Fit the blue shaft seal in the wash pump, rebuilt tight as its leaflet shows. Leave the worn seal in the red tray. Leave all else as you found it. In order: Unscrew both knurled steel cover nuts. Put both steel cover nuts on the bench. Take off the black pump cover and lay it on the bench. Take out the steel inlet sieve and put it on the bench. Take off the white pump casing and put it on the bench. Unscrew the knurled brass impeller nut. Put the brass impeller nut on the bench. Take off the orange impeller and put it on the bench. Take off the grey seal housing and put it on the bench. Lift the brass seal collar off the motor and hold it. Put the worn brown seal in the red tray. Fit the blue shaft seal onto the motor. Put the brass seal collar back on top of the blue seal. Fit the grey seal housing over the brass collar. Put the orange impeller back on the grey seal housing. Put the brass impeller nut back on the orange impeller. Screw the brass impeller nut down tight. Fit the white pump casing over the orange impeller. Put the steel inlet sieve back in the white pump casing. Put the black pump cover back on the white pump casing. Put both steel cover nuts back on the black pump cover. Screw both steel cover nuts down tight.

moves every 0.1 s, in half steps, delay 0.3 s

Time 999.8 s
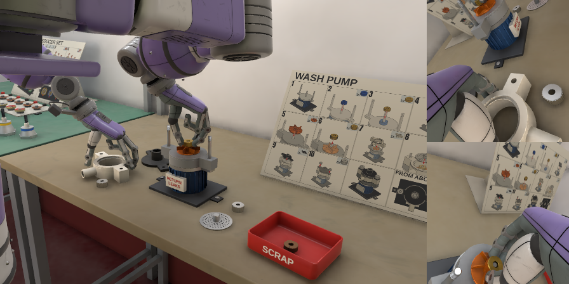C519 R486573454500600501599500511016t514530624i523561625m506560625r490543556e507508394 L433599476500600501400500502096t515512623i524395624m506393626r490460566e353506464

R498500499497498501500t501506499i500498499m500496498
R497500501499494502500t500501500i499499500m500499500
R499500502500488500500t499499500i499500500m500501500
R500500500500478500500t500498500i499501500m500501500
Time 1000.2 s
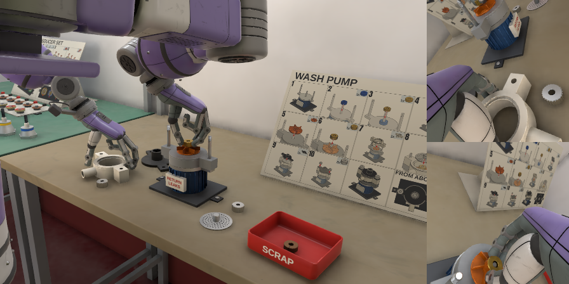C519 R486573453500600500599500510016t515529624i524562625m506560625r490543556e507508395 L433599476500600501400500502096t515512623i524395624m506393626r490460566e353506464

R500500500500458500500t500498500i500502500m500502500e526482482
R500500500500426500500t500497500i500502500m500503500
R500500500500402500500t500497500i500505500m500508500r500499503e560468446
R501498498500392500500t500498500m500507499r500499505
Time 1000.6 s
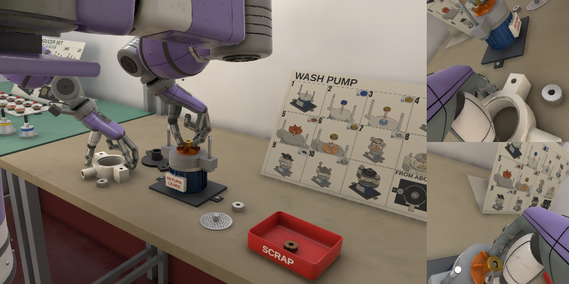C519 R486573454500600500596500528021t515527624i523564626m506562626r490543556e510506392 L433599476500600501400500502096t515512623i524395624m506393626r490460566e353506464

R501498498500390500500m500504500r500499505e558468429
R501500498499386502500r500499505
R500500500501392503500m500499500r500499505e535464446
R500500500501406503500i501500500r500499504
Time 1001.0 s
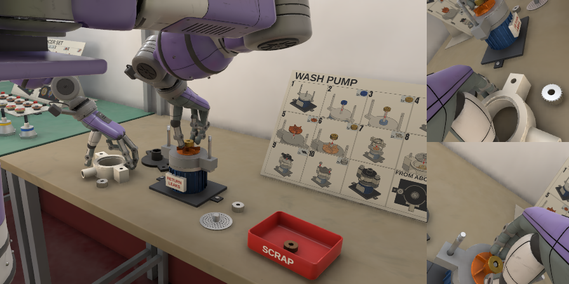C519 R486573454501600500551500586029t514525624i523569626m506570625r490542560e522500380 L433599476500600501400500502096t515512623i524395624m506393626r490460566e353506464

R500498500501416503500e503442495
R500500500501426503500
R503498504502446501500
R506496506502456501500e495496504
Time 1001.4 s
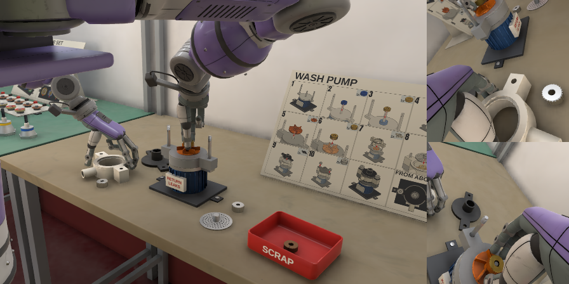C519 R485574453501600499482501598029t514525624i524569626m506569625r490540565e526491374 L433599476500600501400500502096t515512623i524395624m506393626r490460566e353506464

R503498504500458500500e512544486
R503500499500458500500
R501502498500452500500e509582484
R501498503500434500500e496596495
